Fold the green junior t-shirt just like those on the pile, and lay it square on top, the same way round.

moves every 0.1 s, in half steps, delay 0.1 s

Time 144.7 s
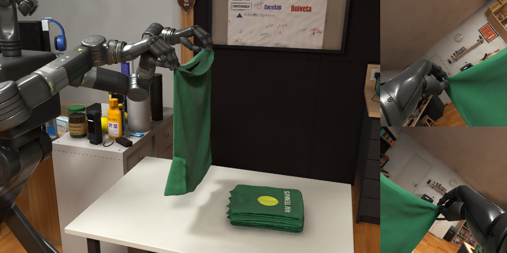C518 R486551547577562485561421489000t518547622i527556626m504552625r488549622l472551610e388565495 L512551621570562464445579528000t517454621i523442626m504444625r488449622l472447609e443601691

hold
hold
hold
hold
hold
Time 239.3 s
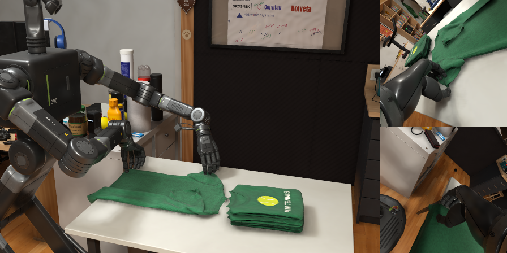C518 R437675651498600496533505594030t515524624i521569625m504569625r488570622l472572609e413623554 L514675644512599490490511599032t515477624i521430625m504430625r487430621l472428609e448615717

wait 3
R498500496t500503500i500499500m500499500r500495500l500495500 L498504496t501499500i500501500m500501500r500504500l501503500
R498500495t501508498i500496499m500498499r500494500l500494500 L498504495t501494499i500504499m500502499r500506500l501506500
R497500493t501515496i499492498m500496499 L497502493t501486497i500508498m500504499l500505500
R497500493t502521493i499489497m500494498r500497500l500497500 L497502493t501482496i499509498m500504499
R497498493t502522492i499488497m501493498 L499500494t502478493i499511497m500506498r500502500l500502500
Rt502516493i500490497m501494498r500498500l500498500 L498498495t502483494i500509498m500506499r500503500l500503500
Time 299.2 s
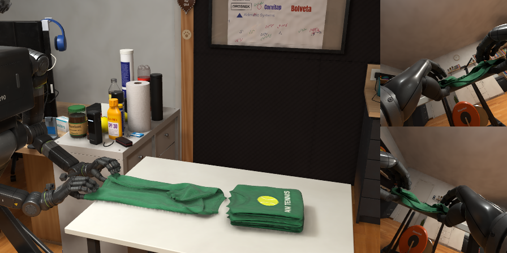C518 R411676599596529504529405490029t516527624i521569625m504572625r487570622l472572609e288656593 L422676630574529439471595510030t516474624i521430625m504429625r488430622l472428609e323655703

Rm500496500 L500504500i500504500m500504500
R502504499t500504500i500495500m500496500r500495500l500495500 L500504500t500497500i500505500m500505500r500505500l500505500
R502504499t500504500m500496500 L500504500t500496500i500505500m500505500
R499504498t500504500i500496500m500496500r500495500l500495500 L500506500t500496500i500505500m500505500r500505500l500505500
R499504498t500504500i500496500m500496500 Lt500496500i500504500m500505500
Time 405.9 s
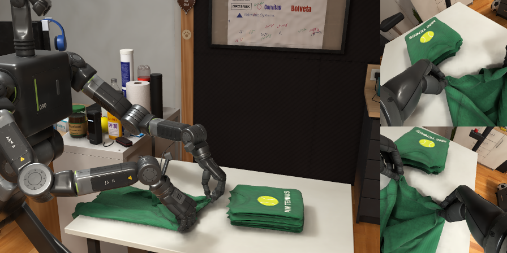C518 R493672543498594534594514468001t514536625i521551626m502552627r487547622l473549609e393628520 L515672580479596481406486532000t516452621i517441626m503448624r487451622l473449610e445624652

Lt499500500i503510497m501499500r500495500l500495500
Lt498510503i503504499m500496501r500493500l500496499
Lt497512503i502502499m500495501r500493500l500495500
L497498503t497513503i501500499m500494501r500494500l500494500
L495496502t499507501m500497500
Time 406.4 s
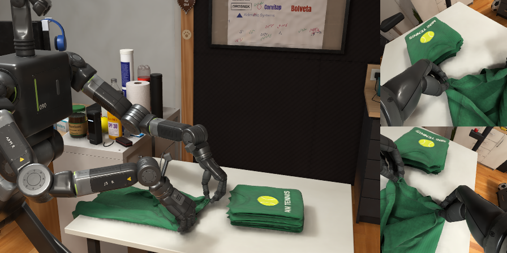C518 R493672542498594535594514468001t514536625i521551626m502552627r487547622l473549609e393628520 L516672580479596481406486532004t515462624i521443626m504443625r487443621l473443609e445623652

L496496502t500502500
Lt500501500i500498500m500499500r500498500l500497500
Li500498500m500498500
L496496500t500501500i500498500
hold
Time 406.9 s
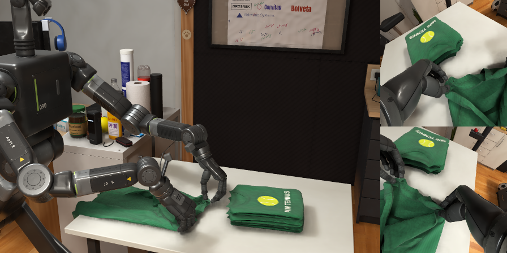C518 R493672542498594535594514468001t514536625i521551626m502552627r487547622l473549609e393628520 L515672580479596481406486532013t515467625i521440625m504439625r487439621l473437609e445624652

Lt500502500i500498500m500498500r500498500l500498500
Li500498500m500498500r500497500l500497500
Lt500502500i500498500l500498500
hold
L496496502t500502500i500498500m500498500r500498500l500499500
Lt500502500i500498500m500497500l500498500
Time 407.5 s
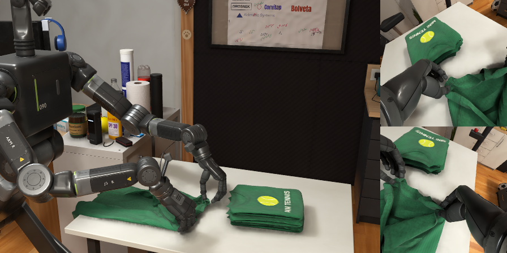C518 R493672542498594535594514468001t514536625i521551626m502552627r487547622l473549609e393628520 L515672580479596481406486532017t515469625i521437625m504437625r487436621l473434609e445624652

Lm500498500
L497498503
Lt500502500i500498500m500498500r500498500l500498500
Lt500503500i500497500l500497500
L496496502i500498500r500498500l500498500
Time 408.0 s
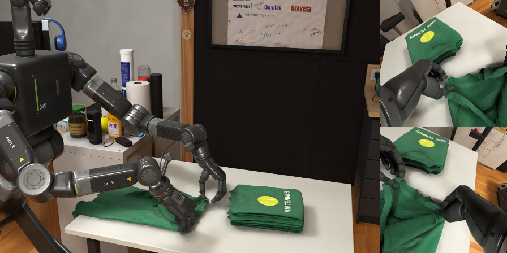C518 R493672542498594535594514468001t514536625i521551626m502552627r487547622l473549609e393628520 L515671580479596481406486532024t514472625i521434625m504433625r487433621l473431609e445624653

hold
L498494501t501502500i500498500m500498500r500498500l500498500
L500478504r500498500
L502460510m500498500
L503450512t500502500i500498500m500498500r500498500l500498500
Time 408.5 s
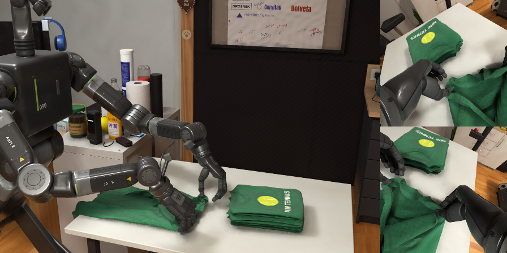C518 R493672542498594535594514468001t514536625i521551626m502552627r487547622l473549609e393628520 L515669581479596481406486532029t515475625i521431625m504431625r487431621l472429609e445624653

L499448512t500502500m500498500l500498500
L490444513501502502500t500503500i500498500m500498500r500498500l500498500
L481440517i500498500m500498500r500498500l500498500
L469438520501500502500t500502500
L458440523502500504500t500502500i500498500m500498500r500498500l500498500e506498533
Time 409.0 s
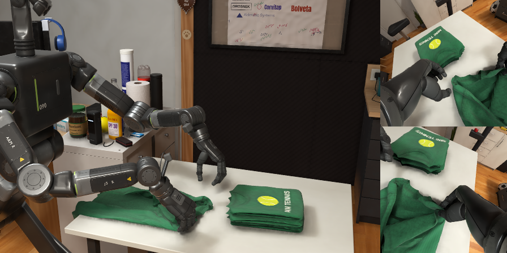C518 R493672542498594535594514468001t514536625i521551626m502552627r487547622l473549609e393628520 L513655584479596481406486532035t515478625i521428625m504428625r487428622l472426609e447622657

L450440524
L444442527t500502500i500498500m500498500r500498500l500498500
L440450527502500504500
L437458526502502504500
R498498501 L437468521502508505500
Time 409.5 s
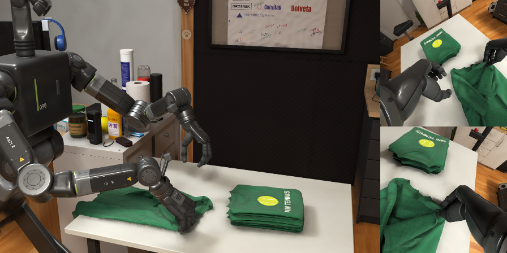C518 R493672542498594535594514468001t514536625i521551626m502552627r487547622l473549609e393628520 L499641591477596482407484532040t515480625i521426625m504426625r487425622l472424609e447623666

L443474519503514507500
L443480519503518507500
L443482521503520507500
L441486519503520507500
L441488519502518505500
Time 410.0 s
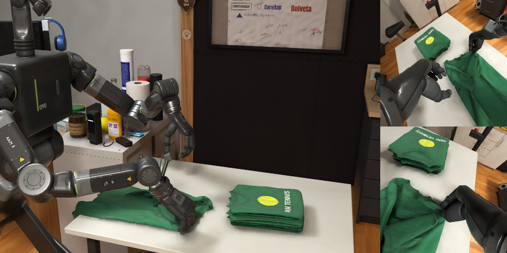C518 R493672542498594535594514468001t514536625i521551626m502552627r487547622l473549609e393628520 L482635597470595489414478545040t515480625i521426625m504426625r487425622l472423609e445625673

L441492519502518505500
L444492518502516505500e498496525
L465496511502510504500e503492521
L486498504501504502500
hold
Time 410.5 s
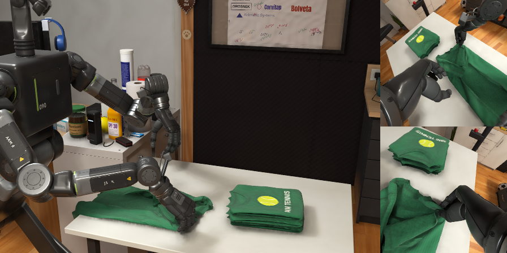C518 R493672542498594535594514468001t514536625i521551626m502552627r487547622l473549609e393628520 L471634600466594494420475554040t515480625i521426625m504426625r487425622l472423609e444625678

hold
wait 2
L498496501
L497496499
R497498499
hold
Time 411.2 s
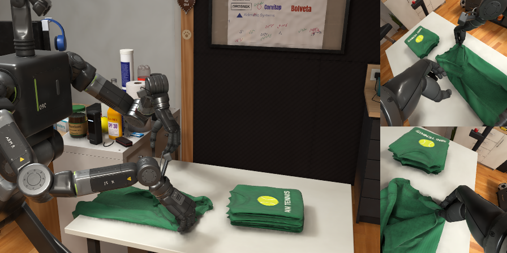C518 R493672542498594535594514468001t514536625i521551626m502552627r487547622l473549609e393628520 L471633600466594494420474554040t515480625i521426625m504426625r487425622l472423609e444625678

hold
hold
R496496502t505534485i498482492m502489494r500501500l500501501
Rt503523492i499490496m502493496r500503500l499503501
R496496502498500501500t501505498i500503499m501503498r500510501l499509500
Rt501505499i499501500m502500499r500505500l500504499
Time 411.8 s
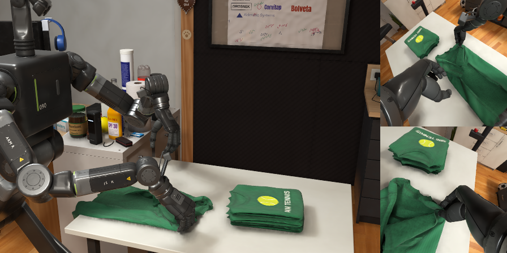C518 R493672542498594535594514468002t514536625i521552626m503553627r487549621l472551610e393628519 L471633600466594494420474554040t515480625i521426625m504426625r487425622l472423609e444625678

R498496501t501499499i500509500m501505499r500508500l500505500
R498496501498500501500t501500499i500503499m501503499r500502500l500503500
R496496502t501494499i500509498m501508499r500507500l500507500
R496496502t500498500i500501499m500502500r500502500l500504500
R496496500497498499500t500494500i500505500m500505500r500507500l500508500
